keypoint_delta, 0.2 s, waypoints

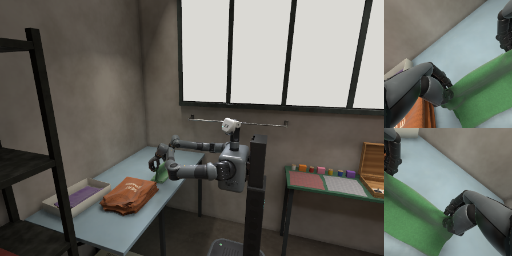R -235 783 1795, 9 99 -10, -93 12 34, 3, tips 18 40 121, 25 60 124, 6 61 124, -13 56 121. L -304 777 1617, 11 99 1, 94 -10 -34, 2, tips 18 -41 122, 25 -59 125, 6 -59 124, -13 -54 121. Base. Camera 1680, 0 26 97, 100 1 0

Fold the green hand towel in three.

R502498499497500502505499498t501509497i499492497m500496498r500500500 L502499500497500500505499497t501489496i499510496m500504498r500500500 B500500500
